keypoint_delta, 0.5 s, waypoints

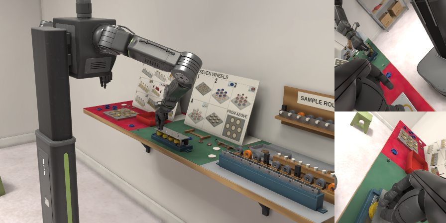R -28 574 1814, 1 100 -2, -45 2 89, 2, tips 11 31 104, 20 43 105, 5 47 105, -8 34 51, -18 33 46. L -345 460 2191, 0 100 0, -47 0 88, 18, tips 13 -18 104, 13 -61 106, 6 -37 62, -8 -34 55, -18 -33 50. Base. Camera 640, 0 27 96, 100 -1 0

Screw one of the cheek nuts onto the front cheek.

R502500497477501511517500500t503509498i499498499m500494498r500500497l500501498 L501500499502499497498499505t500500500i500500500m500500500r500500499l500500500 B500500500
